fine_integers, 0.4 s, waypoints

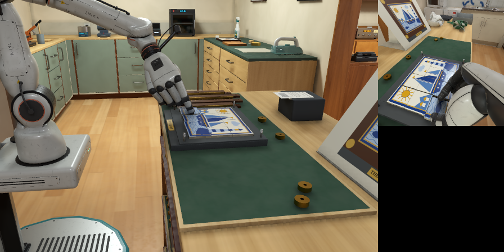R 553 -57 56, 50 7 -86, 1 -100 -8, 19, tips 21 38 177, 21 93 178, 10 64 89, -15 61 80, -31 60 73. Base. Camera 428 -999 346, 12 93 -36, 99 -13 1
55273,-5749,5570,-29594,172,-8013,1863,2102,3839,17677,2127,9286,17839,952,6380,8900,-1476,6081,7974,-3135,5973,7271,0,0,0

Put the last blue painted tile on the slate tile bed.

55263,-5747,5444,-29644,114,-8039,2259,2125,3550,17670,2085,9701,17842,852,6169,10400,-1458,5794,8882,-3035,5673,7971,-1,12,0
